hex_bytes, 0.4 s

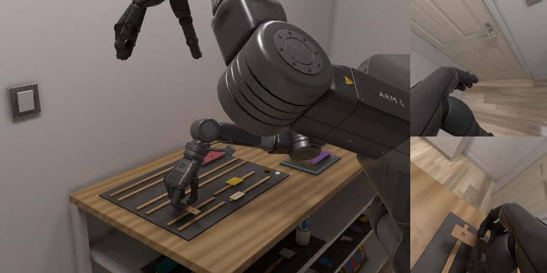R -54 594 1028, 0 100 1, -65 1 -76, 8, tips 18 30 106, 19 60 109, 6 45 65, -10 41 58, -22 41 52. L -73 116 714, 0 100 0, 100 0 -9, 96, tips 15 12 123, 21 -106 124, 4 -106 125, -13 -107 122, -28 -104 102. Base. Camera 646, 0 35 94, 100 0 0

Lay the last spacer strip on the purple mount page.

88538C7477F4827802FFF80080080080080080080080080080080080080080080080B8087FD800800800000800800800800800800800800800800800800800800800800800800
